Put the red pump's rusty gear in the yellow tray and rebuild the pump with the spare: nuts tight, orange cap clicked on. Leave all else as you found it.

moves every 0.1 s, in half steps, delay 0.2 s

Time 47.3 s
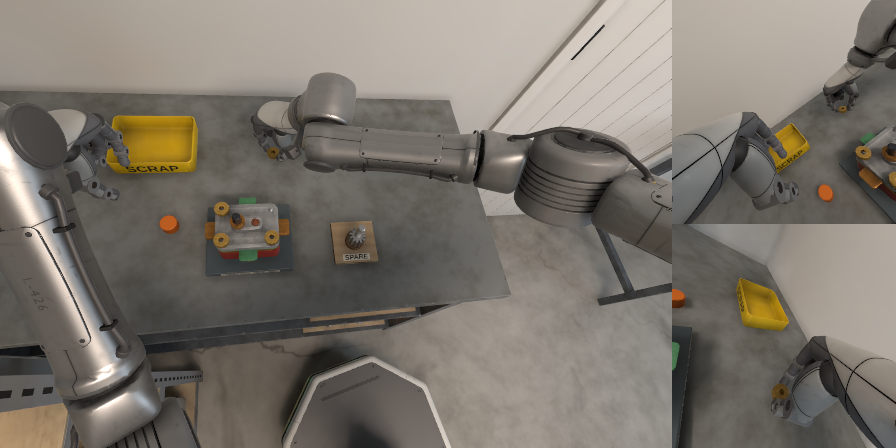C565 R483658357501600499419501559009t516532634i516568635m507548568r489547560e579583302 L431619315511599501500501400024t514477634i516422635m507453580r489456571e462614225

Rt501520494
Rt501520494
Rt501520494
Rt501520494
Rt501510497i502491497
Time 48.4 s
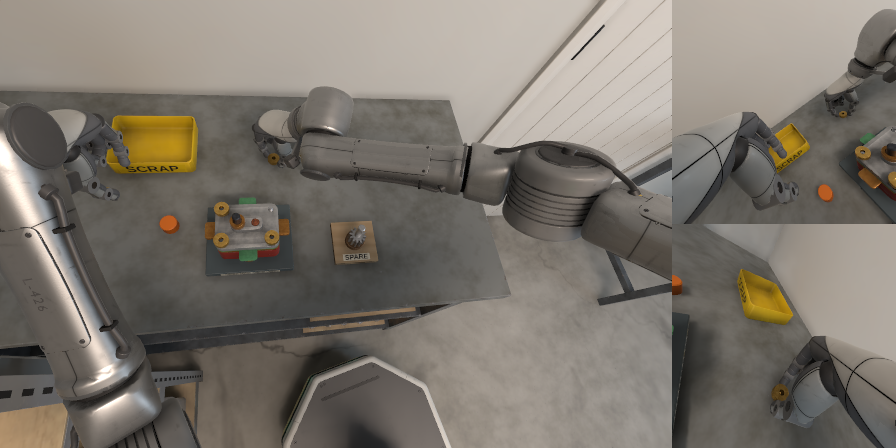C565 R483662357500600500419500559013t515530634i517569635m507548568r489547560e577585300 L431619315511599501500502400024t514477634i516422635m507453580r489456571e462613225

Rt499493500i500510500m500498504r500498505
Ri500511500m500498508r500497507
Rt499497500i499509500m499499508r500497507
Ri499507500m499500507r500499506
Rm499501504r500500504
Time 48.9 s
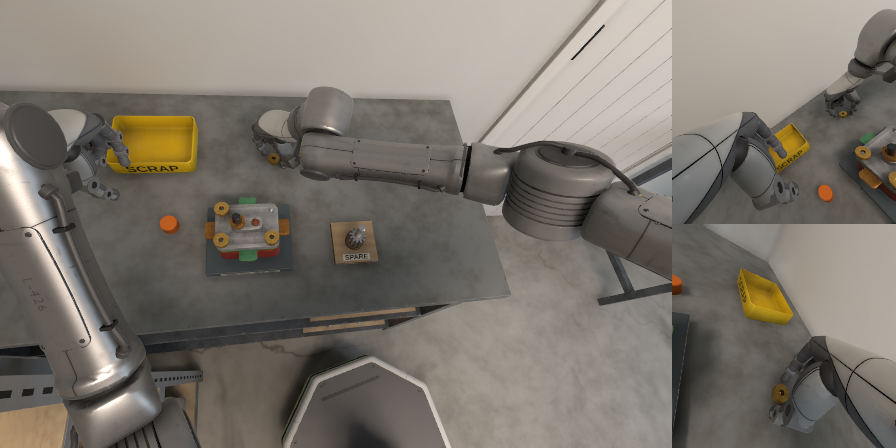C565 R483662357500600500419500559023t514523634i517579635m507546575r489544567e577585300 L431619315511599501500502400024t514477634i516422635m507453580r489456571e462613225

Rm500501503r500500503
Ri500497501
hold
R505496496i500496500
R505488496t500506499i501494499
R505474496t501514498i502487498m500500497r500501497
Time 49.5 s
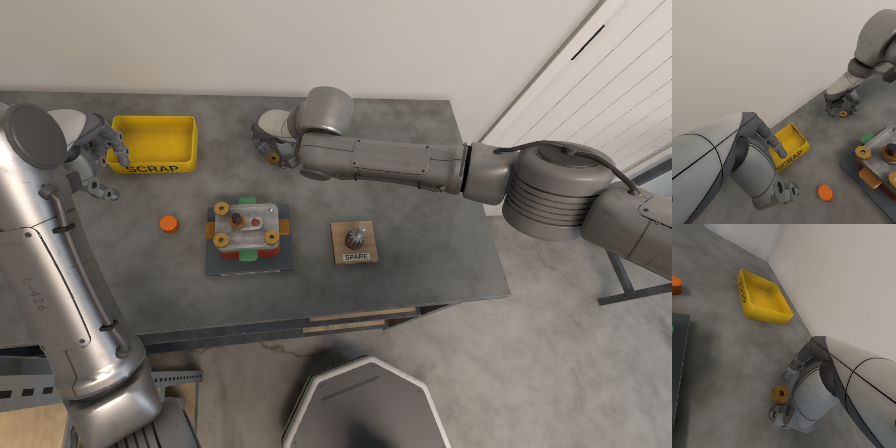C565 R483662357500600500419500559024t514523634i516581636m507547580r489543571e577585300 L431619315511599501500502400024t514477634i516422635m507453580r489456571e462613225

R503452497t501520495i502482496r500500497
R503432495t499495501i499502501m500500501r500500501e522474528
R501414489500502500500e526466533
R497400479e523462533
R490400461e517466525
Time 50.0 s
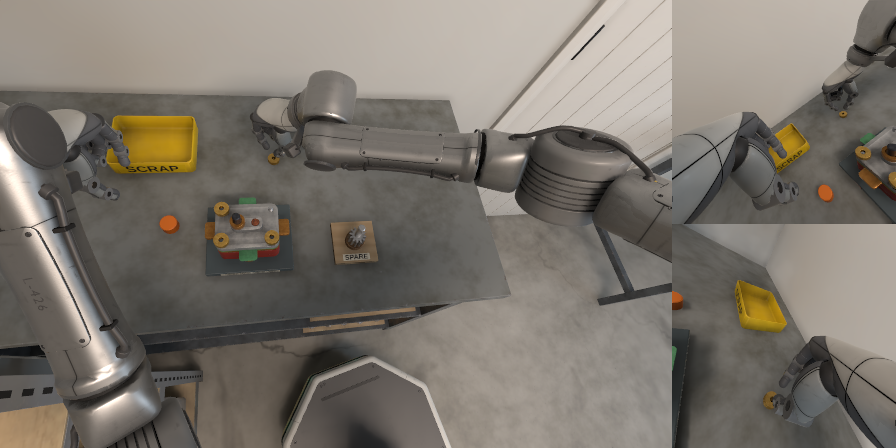C565 R483649356500600500420500560015t515529634i517574635m507547580r489543571e583580306 L431619315511599501500501400024t514477634i516422635m507453580r489456571e462614225

R484412439e509474516
R477434416500502500500e497490505
R473460402
R466482391499502498500
R466492391
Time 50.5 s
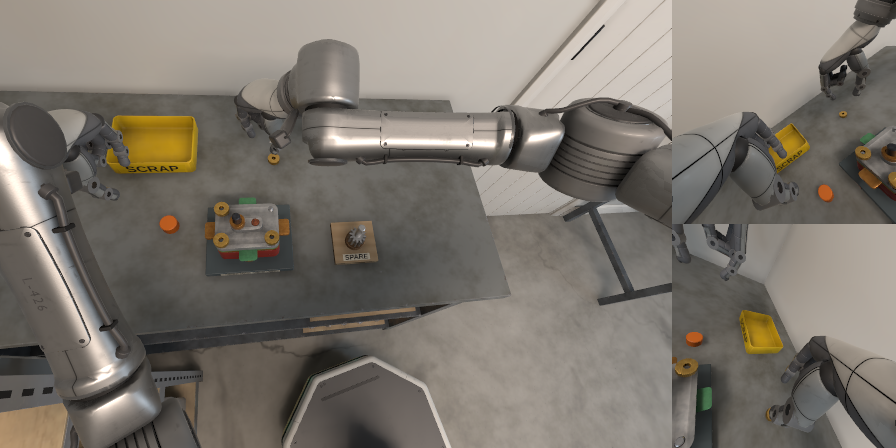C565 R478630340500600501421499561022t514524634i516577636m507547580r489543571e587577309 L431619314511599501500501400024t514477634i516422635m507453580r489456571e462614225

R468494390
R469496392500502500500e464516473
R469498392
R468500393
R476512415
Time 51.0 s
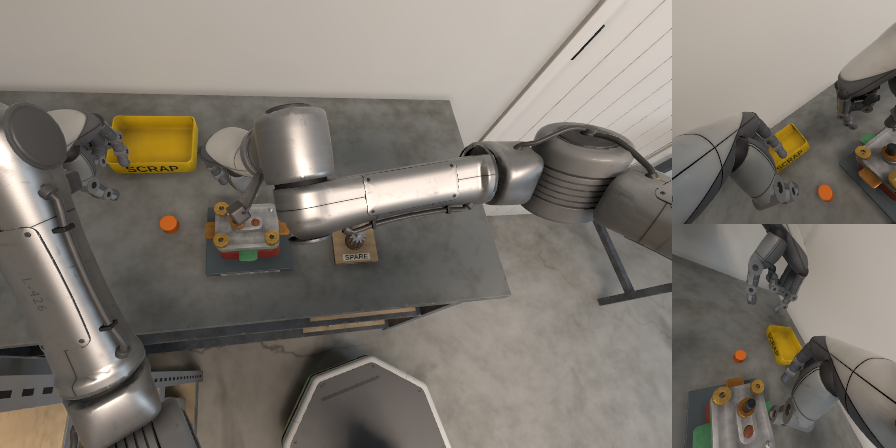C565 R469629313500600501422500562022t514524634i516577636m507547580r489543572e579582303 L431619315511599501500501400024t514477634i516422635m507453580r489456571e462614225

R488530450
R499536480
R503520495498502501500
hold
R503498500
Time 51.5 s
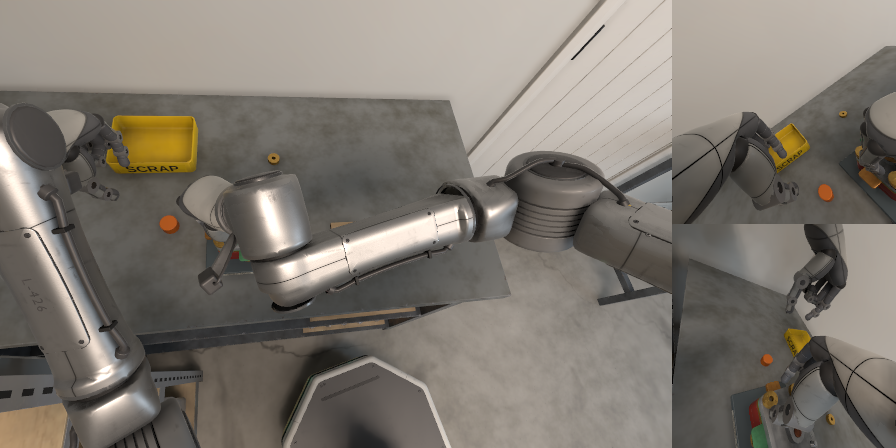C565 R465635300500600500422500563022t514524634i516577636m507547580r489543572e574587297 L431619315511599501500501400024t514477634i516422635m507453580r489456571e462614225

hold
hold
hold
hold
hold
R504518499
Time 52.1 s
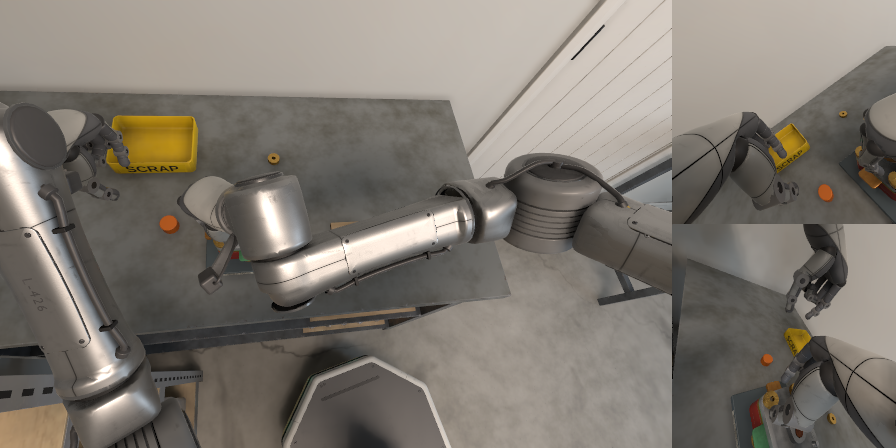C565 R465635301500600500422500563022t514524634i516577636m507547580r489543572e574587297 L431619315511599501500501400024t514477634i516422635m507453580r489456571e462614225

R504536499e499508493
R504538499
R503526500
R503514497
hold
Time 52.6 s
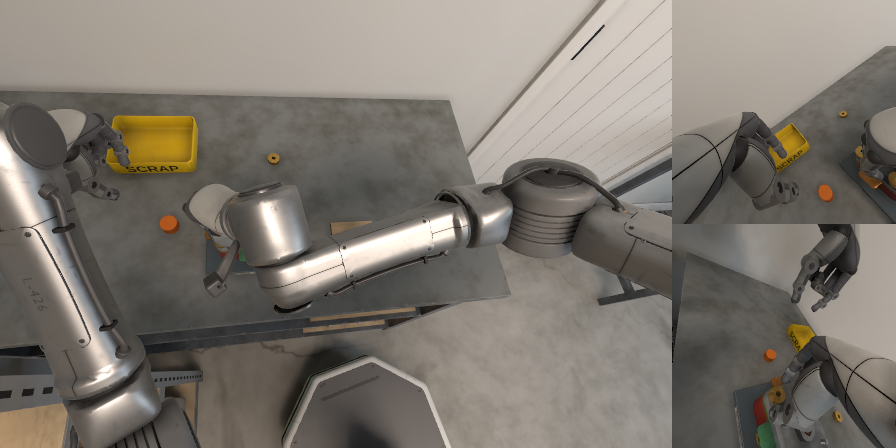C565 R466642301500600500422500563022t514524634i516577636m507547580r489543572e575589295 L431619315511599501500501400024t514477634i516422635m507453580r489456571e462613225

hold
hold
Rt501505500i500495500
Rt501506500i500494500
Rt501506500i500493500
Rt501505500i500493500
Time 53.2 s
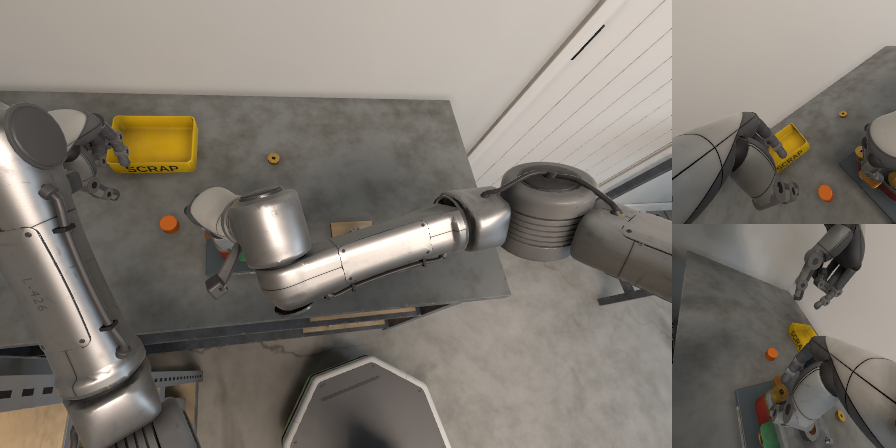C565 R466643301500600500422500563017t515527634i516574636m507547580r489543572e575589295 L431619315511599501500501400024t514477634i516422635m507453580r489456571e462613225

Rt501504500i501494500
Rt500501500i500498500
Rt501518494i503480493m500500498r500500498
Rt504535485i507464483m500500496r500500497
R503498497500482500500t505540481i508459478r500500497
R503498497500452500500t505540481m500500497r500500497
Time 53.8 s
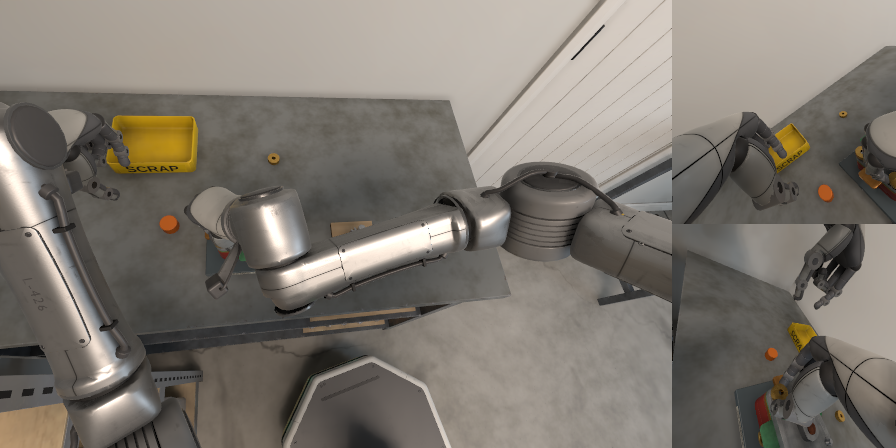C565 R466643301500600500422500563009t516532634i516568636m507547578r489543570e575589295 L431619315511599501500501400024t514477634i516422635m507453580r489456571e462613225

R503498497500428500500t505542479i509457476m500500497r500500497
R503498497498420501500t505539481i509459478m500500497r500500497
R502496499498436501500t504535484i508461481m500500497r500500497
R502496499498468501500t503531487i507465484m500500497r500501497e496464520
Rt503528489i506469486m500500497r500501497
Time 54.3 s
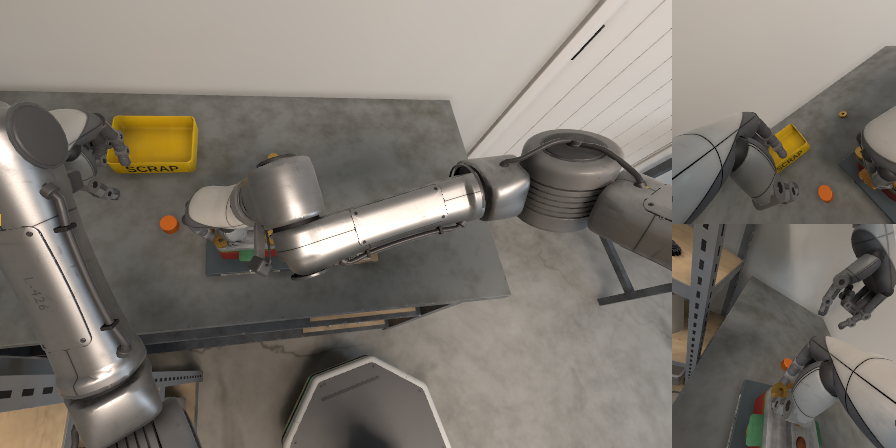C565 R466643301500600501401500514008t516534634i516568636m507547574r489543565e578580304 L431619315511599501500501400024t514477634i516422635m507453580r489456571e462613225

Rt502525491i505472489m500500497r500501497
Rt502523492i505475490m500500497
Rt501512497i502487496m500500499r500500499
Rt500501500i498499500m500500502r500500502
Rt500500499i497500500
